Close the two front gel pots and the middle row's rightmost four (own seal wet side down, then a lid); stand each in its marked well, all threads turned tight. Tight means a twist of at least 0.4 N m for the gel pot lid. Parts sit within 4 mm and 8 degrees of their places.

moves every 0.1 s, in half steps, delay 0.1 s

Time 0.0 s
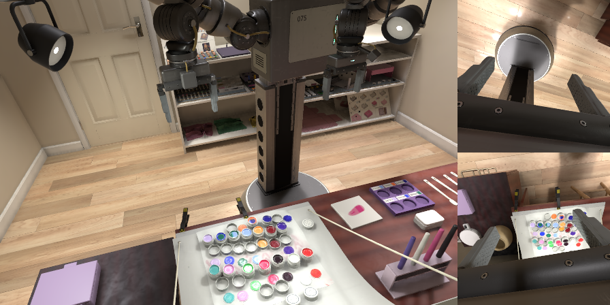C535 R469580408500600500594500534110e434498458 L583598461500600500406500466110e640504459

hold
B497500500
B490500500
B480500500
B470500500
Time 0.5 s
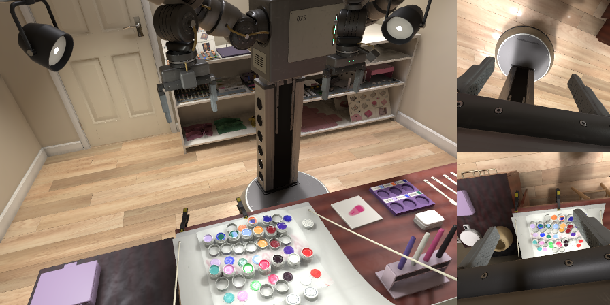C535 R468580410500600500594500534110e434498460 L582598463500600500406500466110e639504461

B461500499
B452500499
R499498504 B446500499
B440500500
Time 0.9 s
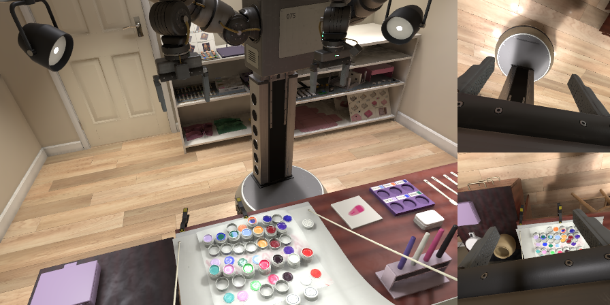C535 R462580428500600500594500534110e428498475 L576598480500600500406500466110e634504476

B435500500
B432500500
B429500499
B431500499
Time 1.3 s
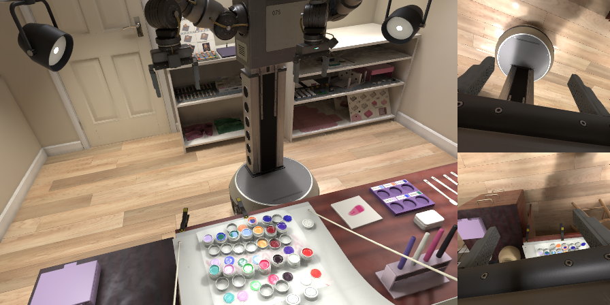C535 R452580454500600500594500534110e419498501 L566598506500600500406500466110e625504501

B431500499
B436500499
B440500499
B446500500
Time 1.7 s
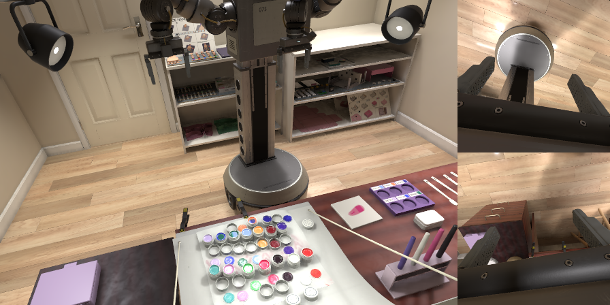C535 R442580482500600500594500533110e409498529 L556598534500600500406500466110e615504529

B453500500
B461500500
B470500500
B480500500
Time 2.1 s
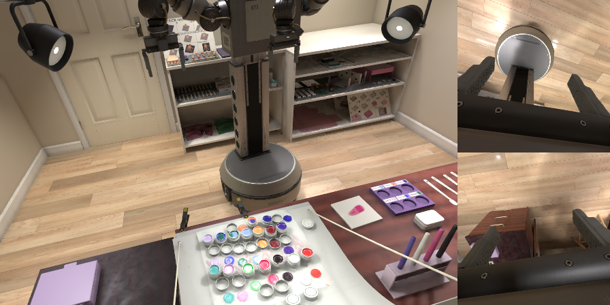C535 R435580500500600500594500533110e402498548 L550597552500600500406500466110e608504548

B490500500
hold
hold
hold
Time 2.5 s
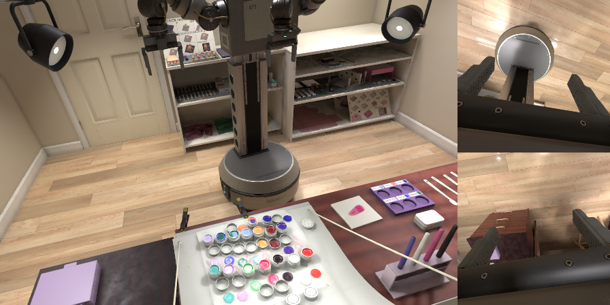C535 R434580503500600500594500533110e400498553 L549598555500600500406500467110e606504553

hold
hold
hold
L501500499500498500500
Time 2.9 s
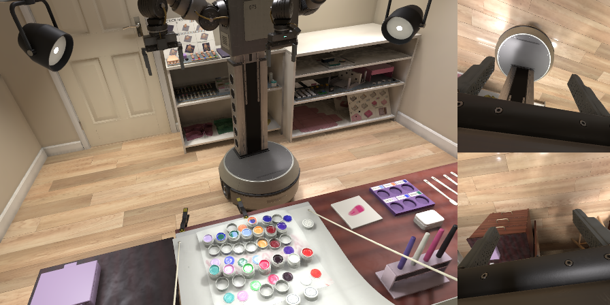C535 R434580503500600500594500533110e400498553 L549598555500600500406500466110e606504553

L501500499501494501500
L500500500503488503500
L499498501502484504500e510500501
L497498500503478506500
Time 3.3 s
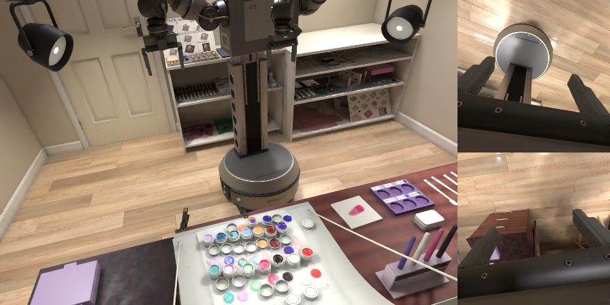C535 R434580503500600500594500533110e400498553 L549598555499600501408499461110e607505553

L499496499505472507500e517496505
L497496497506466508500
L497496497506462508500e522498506
L497496497509456511500e526500507
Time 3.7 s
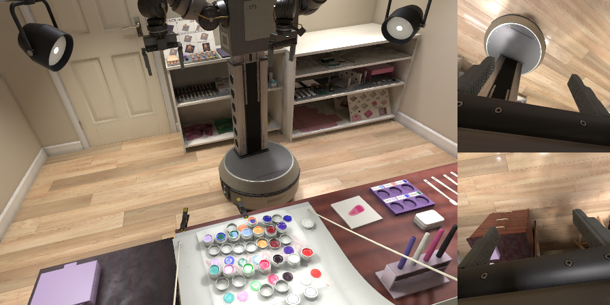C535 R434580503500600500594500533110e400498553 L548597554494600504418497443110e610505553

L497494497512452511500
L497492494513446512500e536502508
L495490493515444511500e534500510
L497488492516438512500e537500512
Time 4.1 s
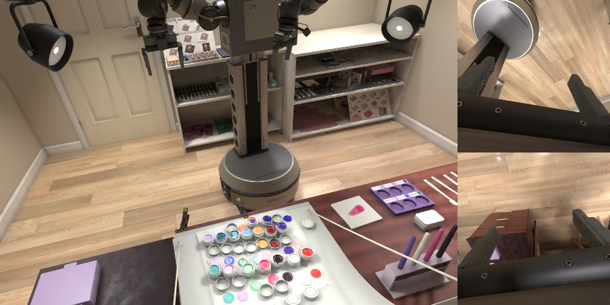C535 R434580503500600500594500533110e400498553 L547596553484598508443497418110e616505555

L494486492519436512500e542504511
L495484490523430513500e545504513
L497482489525428514500e546506515
L499480486528426514500e549506517
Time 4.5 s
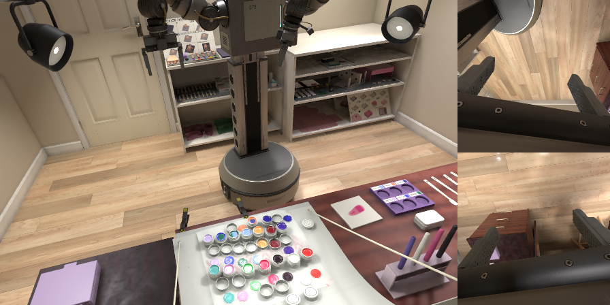C535 R434580503500600500594500533110e400498553 L546593551471595511486507401110e623505557

L499478483532426515500e550508519
L499476483535424515500e549508520
L501474482539422517500e551510522
L503470479542422516500e551510524
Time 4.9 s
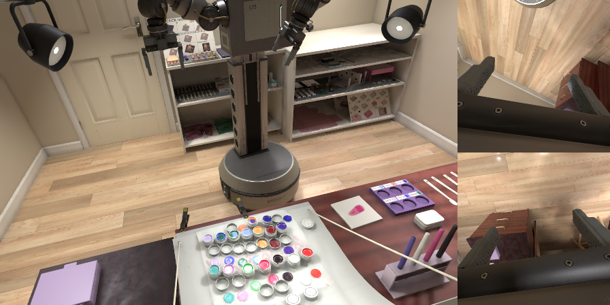C535 R434580503500600500594500533110e400498553 L546588548455589512536530412110e633507561

L507468477545424516500e552512526
L510466477549424517500e551514527
L512464475552424517500e550512529
L516462474556426519500e550514532
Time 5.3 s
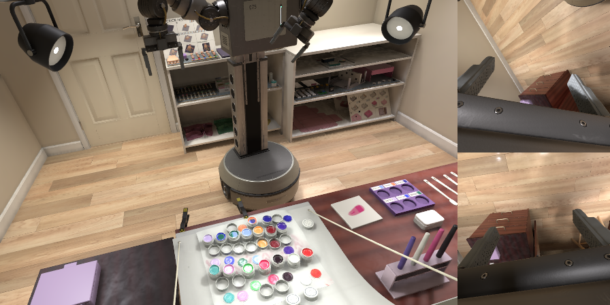C535 R434580503500600500594500533110e400498553 L548581543437577510570562464110e646509568

L519460474558430520500e550516532
L523460472559432521500e550518534
L527458473561434523500e550518537
L530458473562438524500e547518537
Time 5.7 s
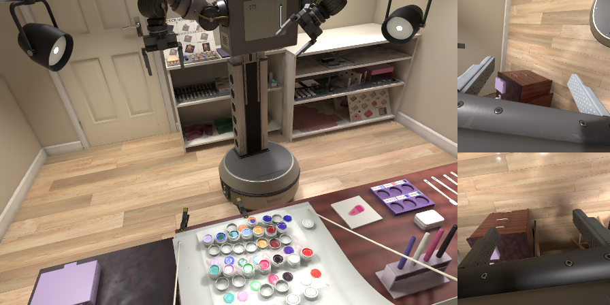C535 R434580503500600500594500533110e400498553 L552574538424565506565574518110e653512573

L534458474564442525500e546518539
L536458476564446525500e541518538
L539458478564450525500e540518539
L541458478565454527500e537518539
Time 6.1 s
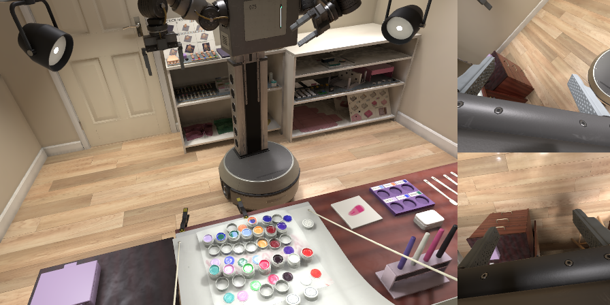C535 R434580503500600500594500533110e400498553 L559565533413550498534563570110e662515580

L543462480564456528500e534518539
L546462482561460528500e534522539
L547462484559464530500e532520540
L547466486558470528500e529518537
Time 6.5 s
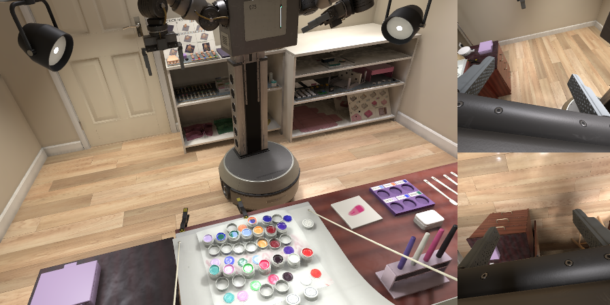C535 R434580503500600500594500533110e400498553 L568557529407535489500528596110e670519589

L548468489555474528500e526516537
L546470491552476529500e524518536
L546472494551478527500e521518533
L545474495547482526500e520518532
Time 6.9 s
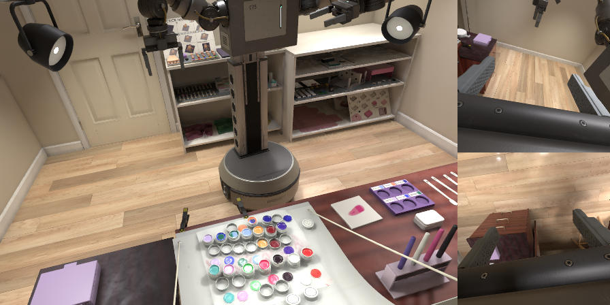C535 R434580503500600500594500533110e400498553 L577551527404521482479488597110e675522596

L544476496542484525500e518516530
L540478498538486524500e517518529
L537480498536488522500e514514526
L535482500534490520500e511512524
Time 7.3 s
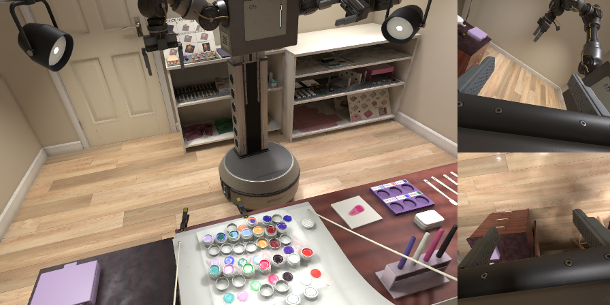C535 R434580503500600500594500533110e400498553 L586546526403511476474457586110e679525603

L531484501529492518500e509510519
L527486503523494516500e509510519
L523490502520496513500e508510515
L520492502516496512500e505504513
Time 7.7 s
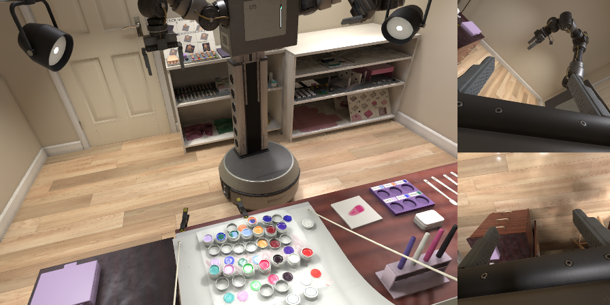C535 R434580503500600500594500533110e400498553 L592543526404504472476438574110e681527608

L516494501513498509500e503504508
L511494502510498507500e503504508
L507496501
L503498500503500503500
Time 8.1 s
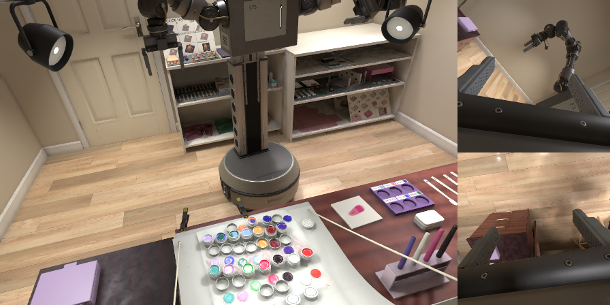C535 R434580503500600500594500533110e400498553 L595542527404501471479430568110e682528610

hold
hold
L500500500
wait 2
R500506500 L501506501
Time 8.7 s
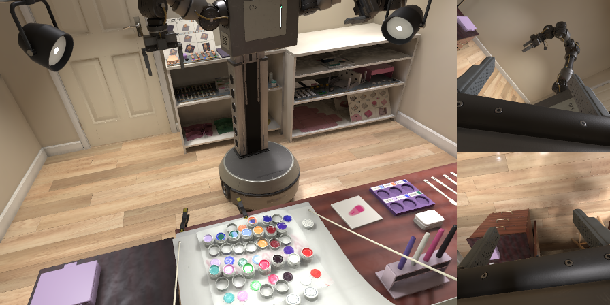C535 R434580503500600500594500533110e400498553 L595542526404500471480429568110e682529610

R500514500e500514500 L500514500e501512501
R500524500e500524500 L500524500e500524500
R500532500e501534501 L500532500e499534501
R500538500e501540501 L500538500e500540503
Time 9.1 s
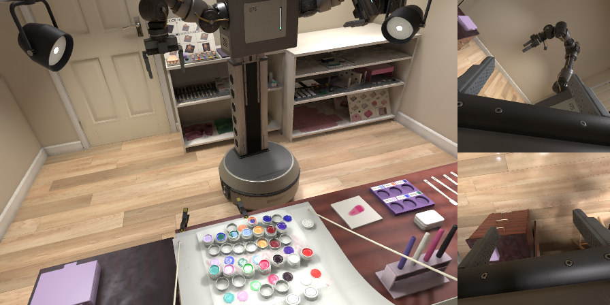C535 R434583503500600500594500533110e400501553 L595545527404500471480429568110e682531610

R500546500e500546500 L500546500e500546500
R500554500e497550497 L500554500e501550499
R500556500e496552496 L500556500e501550499
R500550500e499548499 L500550500e500546500
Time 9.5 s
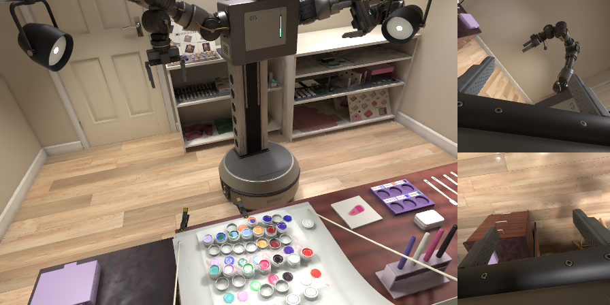C535 R434595503500600500594500533110e400512553 L595557526404500471480429568110e682543610

R500548500e500546500 L500548500e500546500
R501542501e501542501 L500542500e500544500
R501542501e500544500 L500544500e501544501
R500540500e500542500 L500540500e500542503
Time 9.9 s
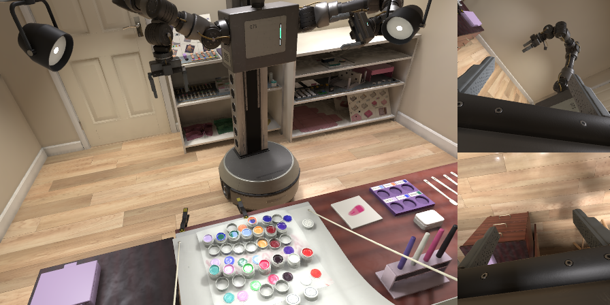C535 R434603503500600500594500533110e400519552 L595565526404500471480429568110e682550610

R500540500e500542500 L500540500e500542503
R500544500e500544500 L500544500e501542501
R500544500e500544500 L500544500e500542500
R500542500e500542500 L500542500e500542500
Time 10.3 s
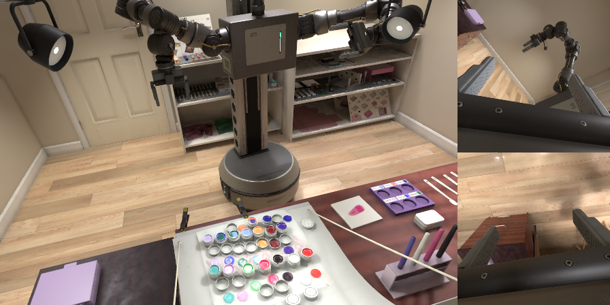C535 R434612503500600500594500533110e400528552 L595574526404500471479429568110e682558610

R500540500e501540501 L500540500e500542503
R499544501e500544500 L500544500e501544501
R499544501e500544500 L500544500e501542501
R500542500e500544500 L500542500e501542501
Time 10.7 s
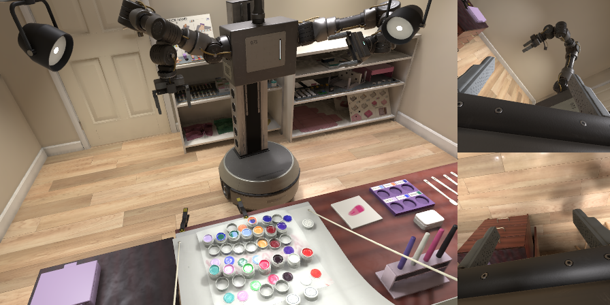C535 R434620503500600500594500533110e400537553 L595582526404500471480429568110e682567610

R500540500e501542501 L500538500e500540503
R500542500e501544501 L501542501e500544503
R500546500e500546500 L500548500e501548501
R500544500e500544500 L500546500e500544500
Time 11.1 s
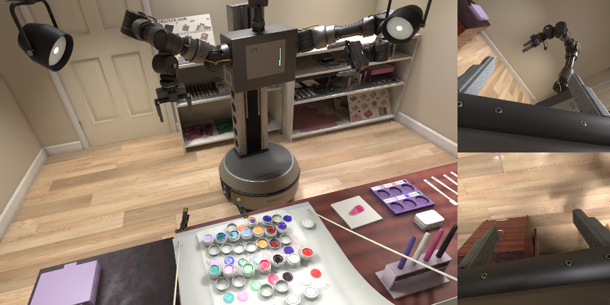C535 R434629503500600500594500533110e400546553 L595591526404500471479429568110e682576610

R500546500e499546499 L500546500e500544500
R500544500e500544500 L499542501e501542501
R500544500e500544500 L500542500e501544501
R500542500e501542501 L500542500e500544500
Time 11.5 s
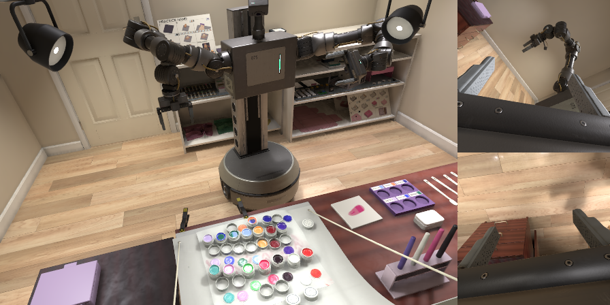C535 R434638503500600500594500533110e400555552 L595600526404500471480429568110e682585610

R500542500e500544500 L500544500e501544501
R500540500e500542500 L500542500e501542501
R500542500e500542500 L500540500e500540500
R500538500e501540501 L500538500e500540503
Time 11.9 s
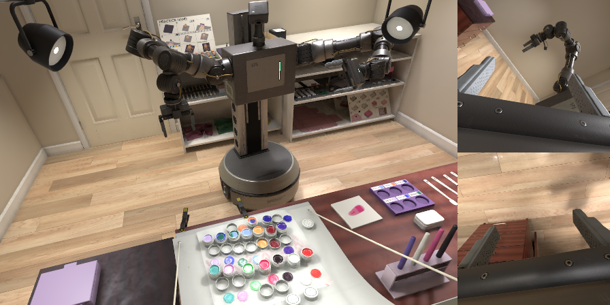C535 R434647503500600500594500533110e400563553 L595609526404500471480429568110e682594610

R500530500e503536506 L500532500e500538503
R501520501e502526504 L500522500e500528503
R501512501e501516501 L501512501
Re500504500
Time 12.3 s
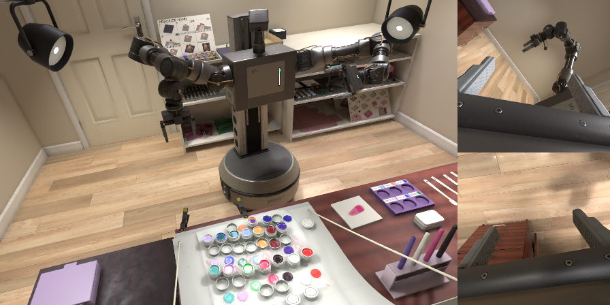C535 R435652503500600500594500534110e400571553 L595614526404500471480429568110e682601610

L500502500
hold
R499502501
hold
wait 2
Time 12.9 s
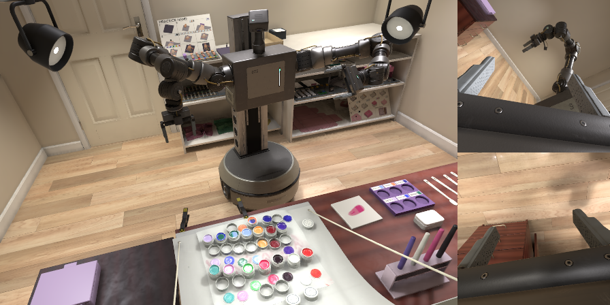C535 R434653503500600500594500533110e400571553 L595615526404500471480429568110e682602610

R499500501500502497500
R496500504500502494500
R493500507500504492500
R492500509499504489500e480514522
R493500510499506486500e476516527
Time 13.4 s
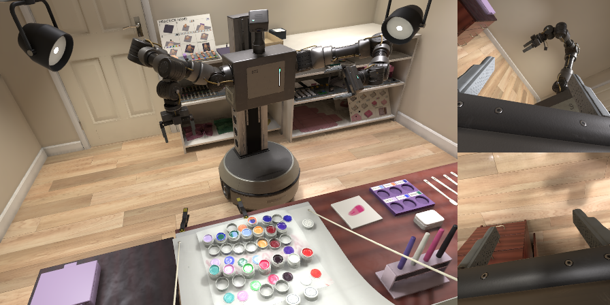C535 R434653504503600500595497532110e398573555 L595615526404500471480429568110e682602610

R495500512499506483500e472524528
R498502514501506482500e467534530
R501506514502504477500e465542530
R506506514502504474500e465548530
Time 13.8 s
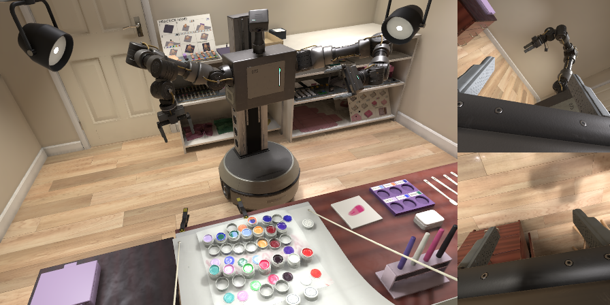C535 R433653506515599499595486528110e392578561 L595615526404500471480429568110e682602610

R511506512500502473500e465554527
R519508512500500470500e467560524
R527508509500498467500e470566518
R536506505500494467500e475570507
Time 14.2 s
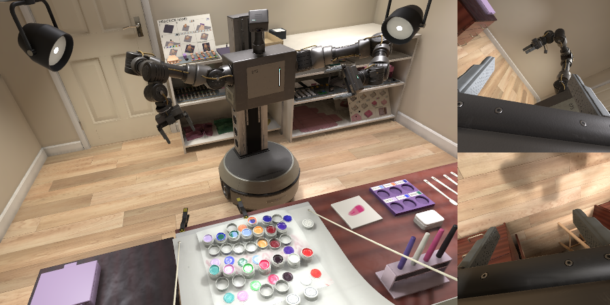C535 R435654509533594499591468527110e385589566 L595615526404500471480429568110e682602610

R544504502500492467500e480570498
R548500500500488467500e485570489
R555496499500486467500e493566480
R559490497498484469500e496566475
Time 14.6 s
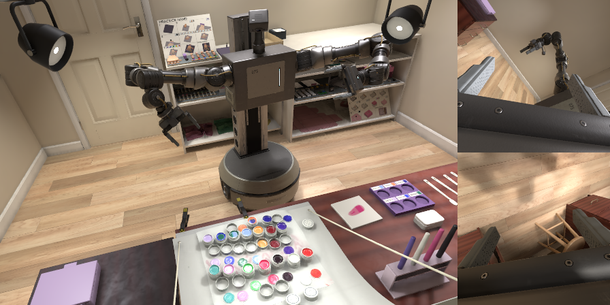C535 R443655509554584501580448531110e381603566 L595615526404500471480429568110e682602610

R562486497499482472500e503556467
R562480497497480473500e508548461
R562478497497478476500e511540458
R559474497495478479500
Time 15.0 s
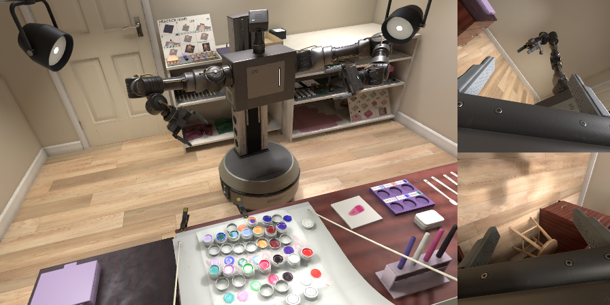C535 R455652509569571509563434541110e381615560 L595615526404500471480429568110e682602610

R555474499495478482500
R551470500495478485500e518520459
R545470501496480486500e521510462
R540472501497482489500e517500467
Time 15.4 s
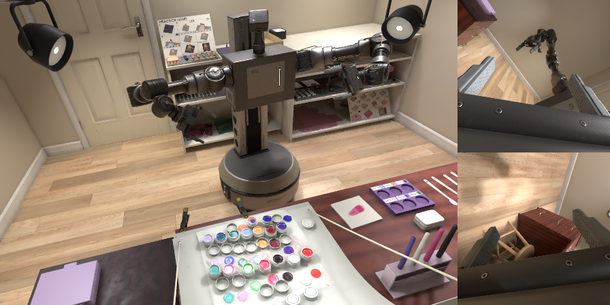C535 R467647509576562518547428552110e385620551 L595615526404500471480429568110e682602610

R536476503497484492500
R530480503497488494500
R523482502497490494500
R516486503497492497500
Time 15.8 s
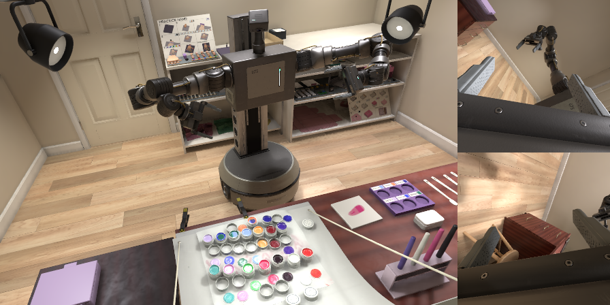C535 R474642509577558525536427558110e388620545 L595615526404500471480429568110e682602610

R510492501e504492493
R506496500499498499500e500496497
Re500498503
hold
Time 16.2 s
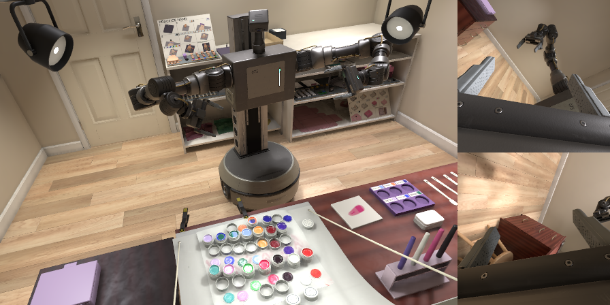C535 R476640509577557527533427561110e390620542 L595615526404500471480429568110e682602610

R499500501
hold
hold
R504500498500498500500
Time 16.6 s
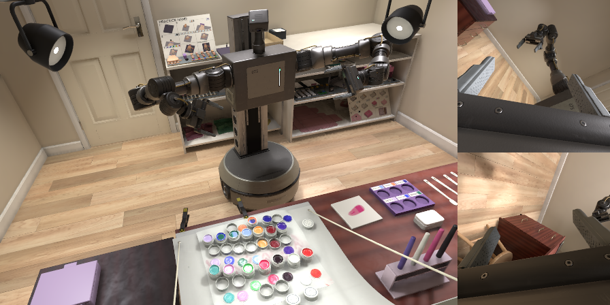C535 R476640509578557527532427561110e389620543 L595615526404500471480429568110e682602610

R515498498501496501500
R530496497501494501500
R544494496503490503500e529490459
R558492496503488503500e539486449
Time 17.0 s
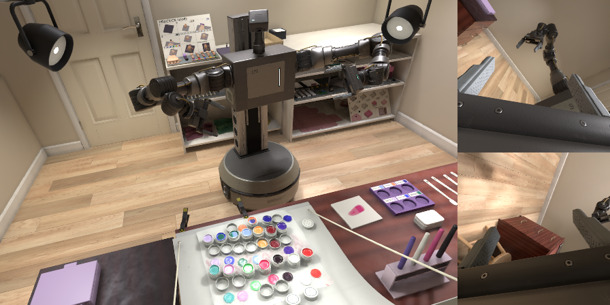C535 R479639509577557529531427561110e392620539 L595615526404500471480429568110e682602610

R571488497502484507500e551474435
R581486500502482510500e565466429
R587482503499480516500e579450425
R591478507497482521500e591432429
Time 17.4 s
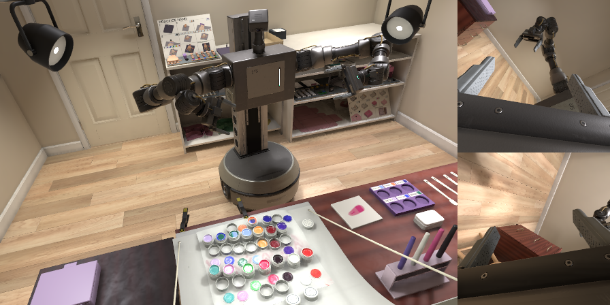C535 R493637508570560538528427563110e402615527 L595615526404500471480429568110e682602610

R593478511493482526500e600414437
R588478513490484532500e605402450
R580478513485488535500e612390466
R571476511481492539500e613380486
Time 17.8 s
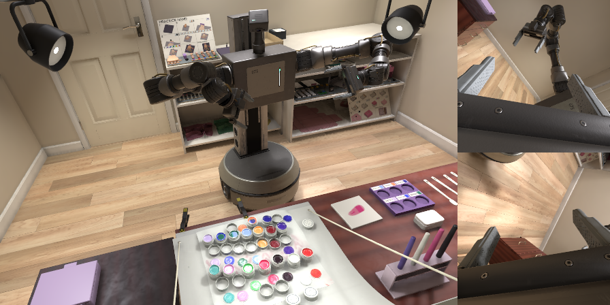C535 R511633510553572544532435569110e422599514 L595615526404500471480429568110e682602610

R558476507476496541500e611374506
R545476503472502540500e605376525
R534476498471506538500e598384541
R524474495471508535500e590394552
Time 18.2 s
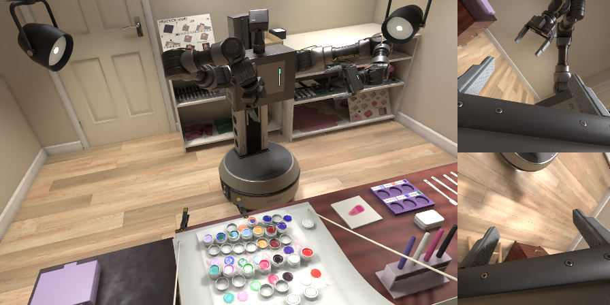C535 R523629512529590533545457579110e444574514 L595615526404500471480429568110e682602610

R515472489470510533500e581408560
R509472487470510527500e569420560
R505476488474510522500e555438555
R501478490480510517500e542452546
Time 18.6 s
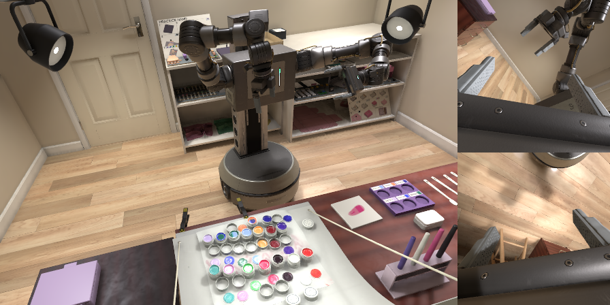C535 R527623510509599512556485581110e461555526 L595615526404500471480429568110e682602610

R498484493485508511500e529470534
R498490496492504506500e517484520
hold
R500498500
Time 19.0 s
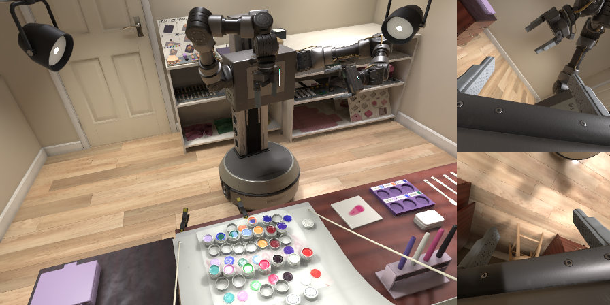C535 R527620509500600500561500579110e467548533 L595615526404500471480429568110e682602610

hold
R500500500
hold
B501500497
B505500489
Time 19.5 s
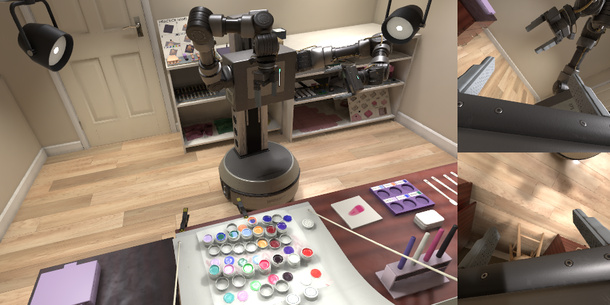C535 R527620508500600500561500579110e468548533 L595615526404500471480429568110e682602610

B511500477
R497502497 B517499465
B522499454
L497500497 B527499446
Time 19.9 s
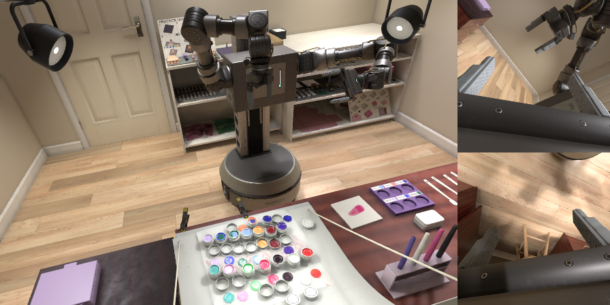C535 R519620504500600500568500574110e463548533 L589615516402500479485429569110e682602596

B531498440
L499500499 B534498431
R497500497 B536498427
B538497423
